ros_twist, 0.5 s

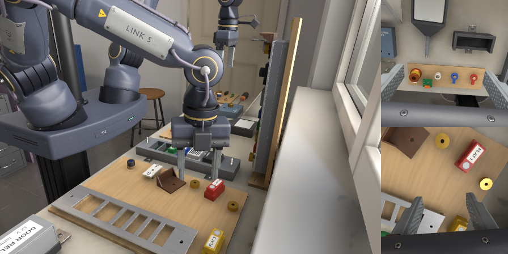R 557 -199 854, 0 0 -100, 87 50 0, 59. L 461 245 1003, 0 0 -100, 0 -100 0, 110. Base. Camera 721 -601 1149, -38 83 -40, 90 43 3

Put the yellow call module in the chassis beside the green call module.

right_twist: {linear: {x: 0.119, y: -0.141, z: -0.018}, angular: {x: 0.00, y: 0.01, z: 1.60}}
right_gripper: {position: 0.059}
left_twist: {linear: {x: 0.000, y: -0.001, z: 0.000}, angular: {x: 0.00, y: 0.00, z: 0.00}}
left_gripper: {position: 0.110}
cmd_vel: {linear: {x: 0.000, y: 0.000}, angular: {z: 0.000}}
